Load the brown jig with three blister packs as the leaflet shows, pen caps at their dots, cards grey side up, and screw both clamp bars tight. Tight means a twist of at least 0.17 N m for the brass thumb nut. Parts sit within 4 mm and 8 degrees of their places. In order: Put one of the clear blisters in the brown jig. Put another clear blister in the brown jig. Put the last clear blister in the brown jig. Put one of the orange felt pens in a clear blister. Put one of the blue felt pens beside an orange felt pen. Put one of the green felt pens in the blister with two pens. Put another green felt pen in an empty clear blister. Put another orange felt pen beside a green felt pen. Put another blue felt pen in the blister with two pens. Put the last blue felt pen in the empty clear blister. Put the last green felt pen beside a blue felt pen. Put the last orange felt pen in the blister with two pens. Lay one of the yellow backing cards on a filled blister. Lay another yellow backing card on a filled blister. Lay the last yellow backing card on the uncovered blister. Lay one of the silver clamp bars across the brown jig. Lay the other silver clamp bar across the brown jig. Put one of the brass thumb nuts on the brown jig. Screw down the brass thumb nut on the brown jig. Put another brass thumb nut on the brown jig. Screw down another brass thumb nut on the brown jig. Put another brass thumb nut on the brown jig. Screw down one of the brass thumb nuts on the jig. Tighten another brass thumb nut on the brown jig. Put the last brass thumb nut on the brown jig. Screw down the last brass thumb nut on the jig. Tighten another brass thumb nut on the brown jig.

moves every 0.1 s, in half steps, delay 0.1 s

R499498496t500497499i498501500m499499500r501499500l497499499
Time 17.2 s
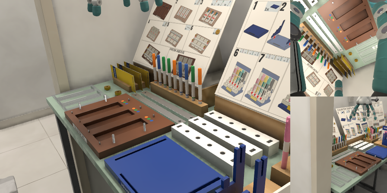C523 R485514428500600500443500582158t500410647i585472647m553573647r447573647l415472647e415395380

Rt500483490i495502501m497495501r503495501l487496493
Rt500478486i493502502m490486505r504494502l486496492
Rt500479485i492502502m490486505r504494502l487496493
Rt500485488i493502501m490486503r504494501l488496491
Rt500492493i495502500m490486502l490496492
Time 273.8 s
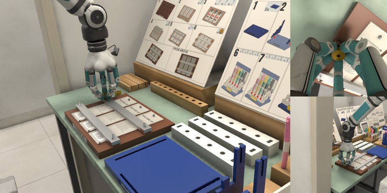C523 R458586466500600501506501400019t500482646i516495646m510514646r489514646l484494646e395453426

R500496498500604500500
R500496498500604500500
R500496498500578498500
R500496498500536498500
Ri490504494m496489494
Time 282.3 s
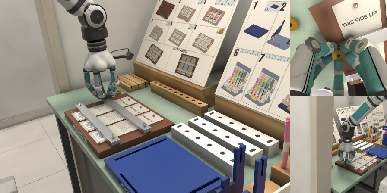C523 R458586466501600500429500429019t500483646i517495646m511514646r490514646l483495647e395453426

hold
hold
R500494498
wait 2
Rt500505498i493502497m493494496r505494497l509502496
Rt500501499i498500499m498499499r501499499l502501499
Rt500499500i501500500m500501500r500501500l499500500
hold
Rt500499499i501500499m500500499r500500499l499500499
Rt500499499m500500499r499500499
Rt500497500i503499500m502502500r498502500l497499500
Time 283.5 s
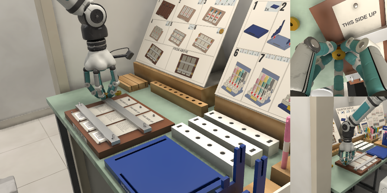C523 R458585466501600500430501429023t500481646i519494646m512516647r489516647l481494647e395453426

Ri502499500r498502499l498499500
R500494498500498500500r499502500l498499500
R500480498500490500500m501502500r499502500
R500468502500472500500t500499501i501500501
R502468510502438500500
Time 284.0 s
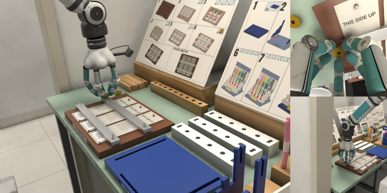C523 R459582466501600500434500425028t500478646i521493646m514518647r487518646l479493646e394452426

R505476515500408500500
R508484521500394500500
R509492525500390502500
R508496527500388502500
R508496529500388500500
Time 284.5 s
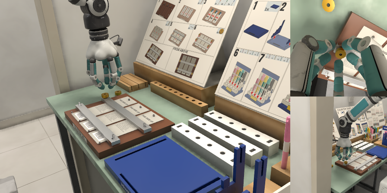C523 R460578471501600500506500400030t500477647i522493647m514519647r487519646l478493646e393452426

R508498527502388500500
R510498527502388500500
R510498527500390500500
R510498527500390500500
R510498527500388502500
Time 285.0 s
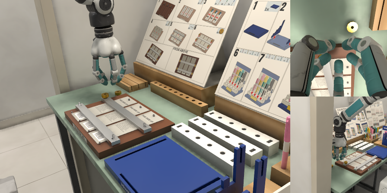C523 R463578480500600500593500464030t500477647i522493647m514519647r487519646l478493646e396455430

R510498527500388502500
R510502529502388500500
R508506527502398500500
R506518521500438500500
R505528515500478500500
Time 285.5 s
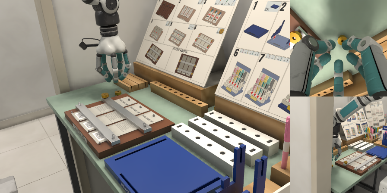C523 R466579487499600500583501556030t500477647i522493647m514519647r487519646l478493646e400458435

R504520507
R500506500
hold
hold
R500520498
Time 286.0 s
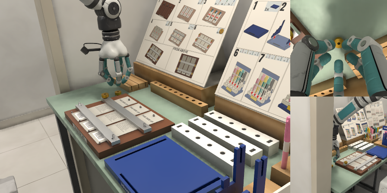C523 R466583489499600500580501559030t500477647i522493647m514519647r487519646l478493646e402460438

R500542500
R498544498
R500532498
R499520496
R500514498
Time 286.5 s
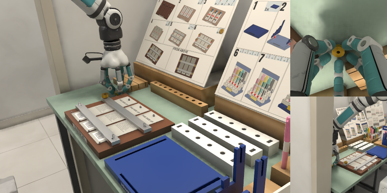C523 R466592489499600500580501559030t500477647i522493647m514519647r487519646l478493646e406464440

R500506498
R500502498
R500500498
hold
hold
hold
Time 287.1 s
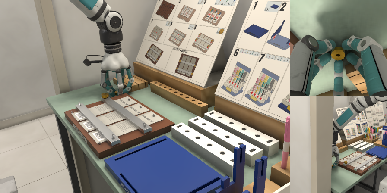C523 R466594489499600500580501559030t500477647i522493647m514519647r487519646l478493646e407465441

hold
hold
R499500496
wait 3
Rt500504500i496501500m498497500r502498500l503501500
Rt500505500i495501500m497496500r503496500l505501500
Rt500505500i494501500m497496500
Rt500505500i494502500m497495500r503496500l505501500
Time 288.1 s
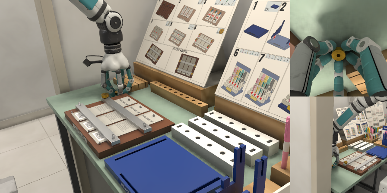C523 R466594489499600500580501559025t500480647i519494647m513517647r488517646l480494647e407465441

Rt500501500i499500500m499499500r503496500l501500500
Rt500503498i496501497m497497498r502497498l504501498
Rt500506496i491503494m495493495r504494495l508503495
R498500498t500510495i487504492m492489493r506491493l512504493
Ri487504493m492489493r507490493l512504493
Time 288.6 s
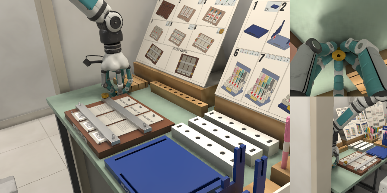C523 R466594489499600500580501559020t500482647i517495647m511515647r489515646l483494647e407465441

hold
hold
R500490498l511505494
R500480498i488503494
R500466498
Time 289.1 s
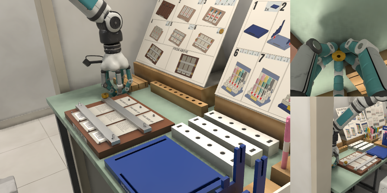C523 R466593489499600500580501559019t500483646i516495646m511514647r490514646l483494646e406464441

R499454496500492500500
R496444491500456500500
R489444484500418500500
R477460470500400500500
R469480457500398500500
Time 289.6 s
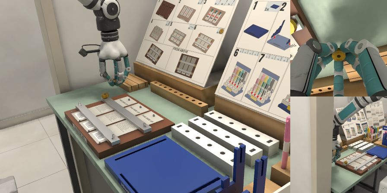C523 R465582488499600500558501581019t500483647i516495646m511514647r490514646l483494646e401459436

R465492450500398502500
R463496450500398502500i487502494
R463498448500398500500
R463498448500398500500
R463498448500400500500
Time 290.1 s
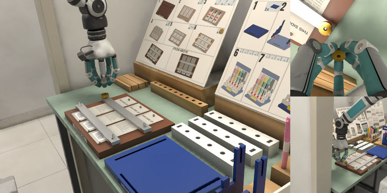C523 R456579476500600499468500595019t500483647i516495647m511514647r490514646l483494646e392453428

R463498450500400500500
R463496448500398500500
R463496448500398500500
R461498449498398500500
R463508450498402500500
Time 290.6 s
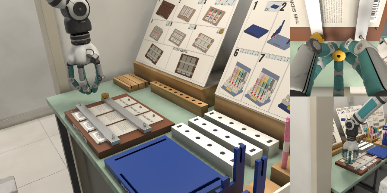C523 R446579463500600500405501530019t500483647i516495647m511514647r490514646l483494646e383448420

R468518455500410500500m491491493r507491494l511505494
R480516471500442500500
R491506488500478500500
hold
R500498498
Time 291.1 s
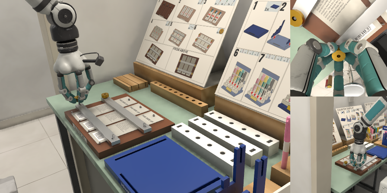C523 R439582454501600499405501468019t500483647i516495647m511515646r490515646l483494646e378446416

R500498498500500500500
R502500500
R504502499
R502504498
R500508498
R500506498
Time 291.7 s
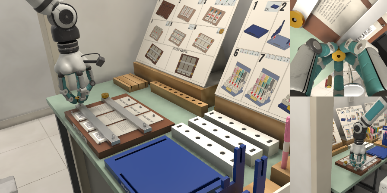C523 R439583454501600499405501468019t500483647i516495647m511515646r490515646l483494646e379447417

hold
hold
R500502498
R500508498
hold
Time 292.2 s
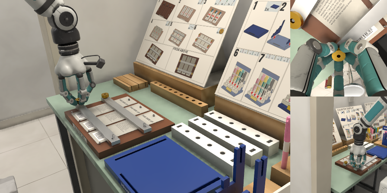C523 R439584454501600499405501468019t500483647i516495647m511515646r490515646l483494646e380447417

R500502498
hold
hold
R500498498500510500500
R500498498500526500500
R500498498500558500500
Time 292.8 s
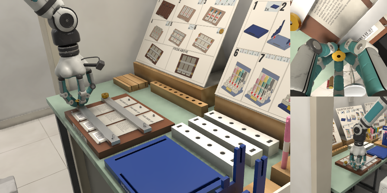C523 R439585454501600499404501473019t500483647i516495647m511515646r490515646l483495646e381447418

R500498498500586500500
R500498498500602500500
R500498498500606500500
R500498500500608500500
R500498500500608500500
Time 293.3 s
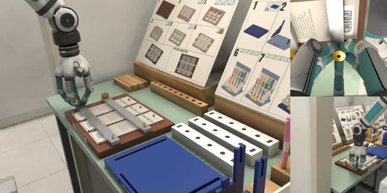C523 R439585454500600499415501553019t500483647i516495647m511515646r490515646l483495646e381447418

R500498500500608500500
R500498500500608500500
R500498500502606500500
R500498500502606498500
R502498500500608500500
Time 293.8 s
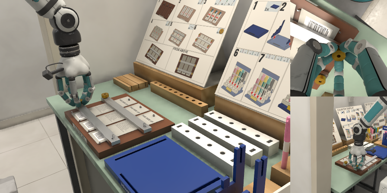C523 R439585454499600499499501600019t500483647i516495647m511515646r490515646l483495646e382447418

R502498500500608500500
R502498500500608500500t500509495i487503493r506490495
R502498500500608500500
R502498500500608500500
R502498500500608498500
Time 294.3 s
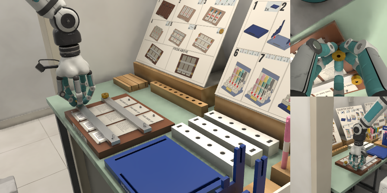C523 R439585454498600500578501563019t500483647i516495647m511514646r490515646l483495646e382447418

R502498498500608498500
R502498498502608498500
R502498498502608500500
R502498498500606500500
R502498498500604500500
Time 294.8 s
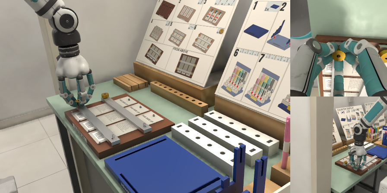C523 R439585454499600501591501459019t500483647i516495647m511514646r490514646l483495646e381447418

R502498498500604500500
R502498498500604500500
R500498498500602498500
R500498498500602498500i488504493m491492494r506490494
R500498498500602500500
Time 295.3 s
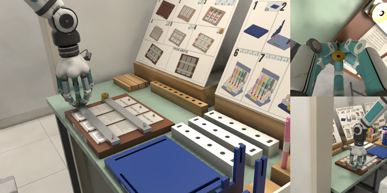C523 R439585454501600501519501402019t500483646i516495647m511515646r490515646l483495646e381447417

R500498498500604500500
R500498498500604500500
R500496498500598500500
R500496498500564500500
R500498498500526500500
